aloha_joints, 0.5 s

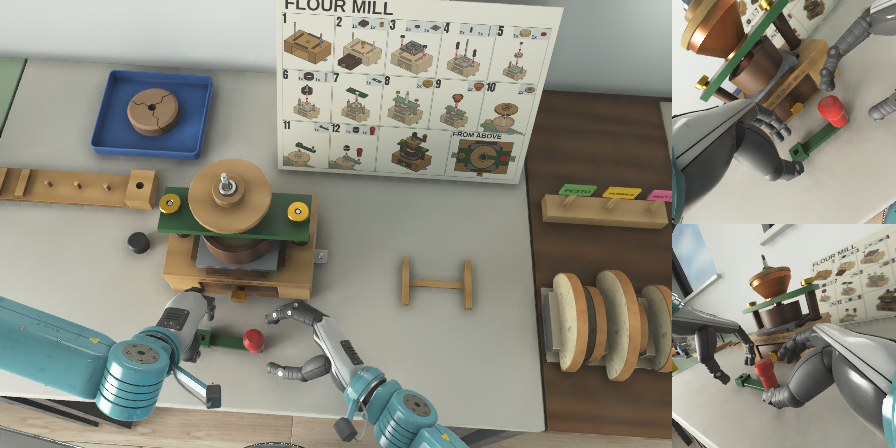R joints -5 36 -43 104 -25 8 107, 321 -34 41, 4 91 -42, 97 6 23, 54, tips 15 12 124, 24 81 125, 7 82 125. L joints 63 30 -109 126 11 -89 104, 328 81 39, 0 1 -100, -100 6 0, 43, tips 15 -18 124, 24 -76 126, 6 -76 125. Torso joints 407. Base. Camera 119 -123 918, 42 1 -91, 6 -100 2
[1.092, 0.529, -1.905, 2.205, 0.195, -1.560, 1.817, 0.45, 0.015, -0.018, 0.124, 0.024, -0.076, 0.126, 0.006, -0.076, 0.125, -0.080, 0.625, -0.757, 1.819, -0.436, 0.131, 1.867, 0.56, 0.015, 0.012, 0.124, 0.024, 0.081, 0.125, 0.007, 0.082, 0.125, 0.407, 0.000, 0.000, 0.000]

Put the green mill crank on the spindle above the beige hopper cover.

[1.067, 0.514, -1.946, 2.140, 0.150, -1.510, 1.846, 0.28, 0.015, -0.025, 0.124, 0.024, -0.065, 0.126, 0.006, -0.067, 0.125, -0.060, 0.539, -0.786, 1.760, -0.460, 0.106, 1.835, 0.40, 0.015, 0.021, 0.124, 0.024, 0.072, 0.125, 0.007, 0.074, 0.125, 0.408, 0.000, 0.000, 0.000]
